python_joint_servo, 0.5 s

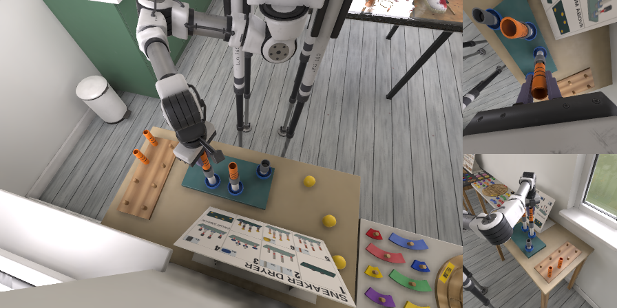R joints 84 104 -80 117 -73 92 -35, 626 -164 265, 0 0 -100, 94 -34 0, 24. Torso joints 671. Base. Camera 853 -4 815, -41 -13 -90, -19 98 -6
arm.servo_j([1.465, 1.822, -1.401, 2.046, -1.270, 1.603, -0.614])
arm.gripper.move(0.024)
torso.move(0.671)
base.move(0.000, 0.000, 0.000)

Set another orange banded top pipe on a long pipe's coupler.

arm.servo_j([1.464, 1.791, -1.453, 2.069, -1.321, 1.567, -0.603])
arm.gripper.move(0.010)
